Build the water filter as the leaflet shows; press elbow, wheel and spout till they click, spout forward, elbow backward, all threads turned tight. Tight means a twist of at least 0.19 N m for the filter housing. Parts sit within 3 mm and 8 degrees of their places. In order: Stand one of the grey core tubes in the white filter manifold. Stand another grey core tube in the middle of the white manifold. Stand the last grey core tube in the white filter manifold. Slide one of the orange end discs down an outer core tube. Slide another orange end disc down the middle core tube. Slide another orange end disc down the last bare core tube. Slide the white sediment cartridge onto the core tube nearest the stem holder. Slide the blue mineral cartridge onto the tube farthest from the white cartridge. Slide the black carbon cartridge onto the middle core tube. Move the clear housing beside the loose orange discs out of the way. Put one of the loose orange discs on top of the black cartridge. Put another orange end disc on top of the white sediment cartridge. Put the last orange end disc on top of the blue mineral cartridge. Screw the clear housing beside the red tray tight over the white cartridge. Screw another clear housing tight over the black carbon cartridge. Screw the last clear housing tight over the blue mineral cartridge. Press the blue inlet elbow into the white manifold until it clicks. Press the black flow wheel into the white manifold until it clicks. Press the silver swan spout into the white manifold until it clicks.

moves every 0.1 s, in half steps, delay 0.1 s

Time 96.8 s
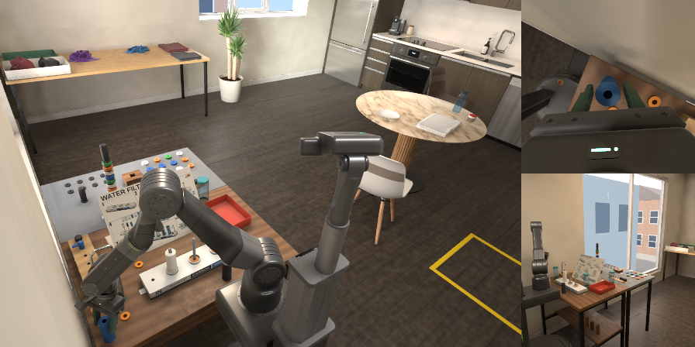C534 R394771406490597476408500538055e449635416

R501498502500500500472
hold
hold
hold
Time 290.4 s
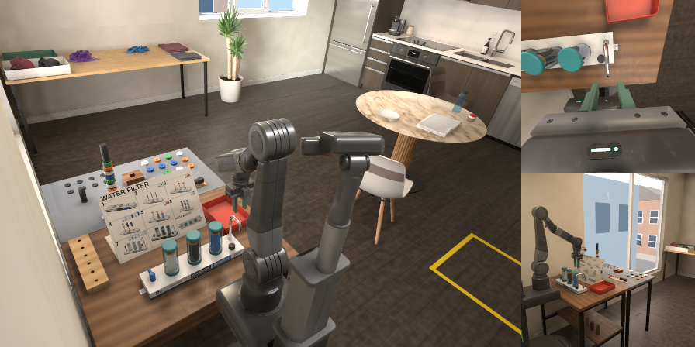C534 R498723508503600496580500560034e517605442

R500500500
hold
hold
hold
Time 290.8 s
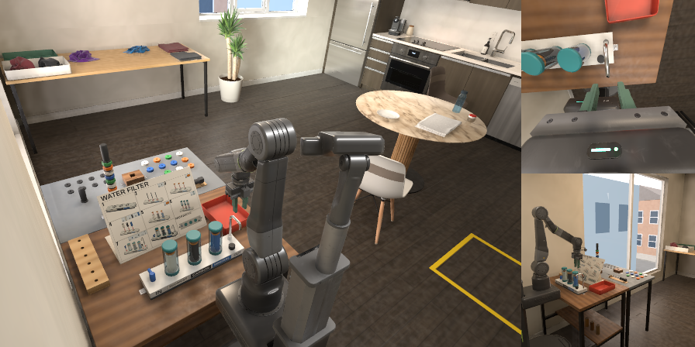C534 R498723508503600496580500560034e517605443

hold
hold
hold
hold
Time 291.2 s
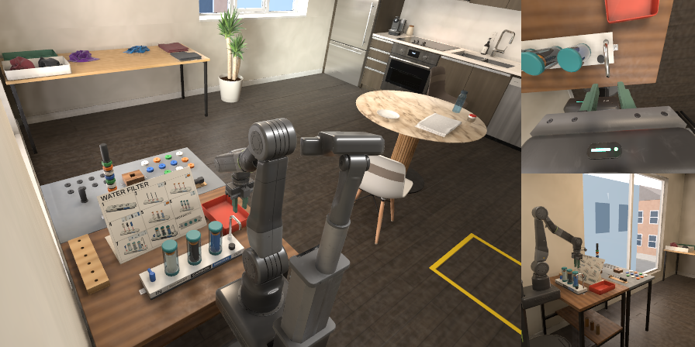C534 R498723508503600496580500560034e517605443

done
